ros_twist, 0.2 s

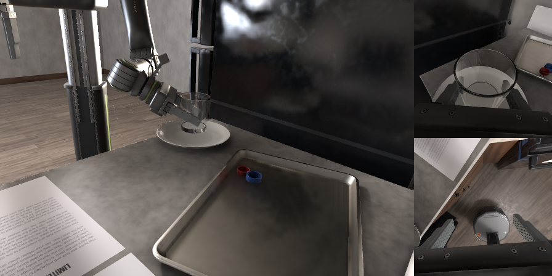R 596 68 229, 0 0 -100, 0 -100 0, 110. L 451 485 66, 0 88 -47, 100 0 0, 75. Camera 1184 473 319, -92 6 -40, 4 100 6

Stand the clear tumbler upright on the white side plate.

right_twist: {linear: {x: 0.001, y: 0.001, z: -0.001}, angular: {x: 0.00, y: 0.00, z: 0.00}}
right_gripper: {position: 0.110}
left_twist: {linear: {x: -0.005, y: 0.002, z: -0.040}, angular: {x: 0.02, y: 0.04, z: -0.01}}
left_gripper: {position: 0.065}
